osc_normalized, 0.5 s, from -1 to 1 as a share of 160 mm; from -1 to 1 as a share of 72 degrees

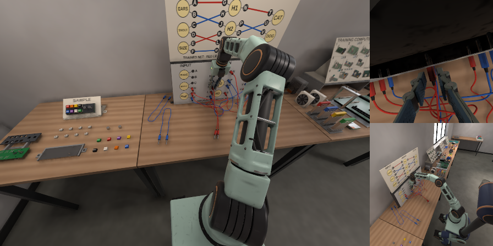R 716 -159 146, 29 1 -96, 1 -100 -1, 26. Base. Head -7 47. Camera -1 125 592, 67 -9 -74, -13 -99 0

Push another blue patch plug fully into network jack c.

[-0.028, -0.001, 0.029, 0.001, 0.004, -0.006, 0.63, 0.000, 0.000, 0.000, 0.000, 0.000]
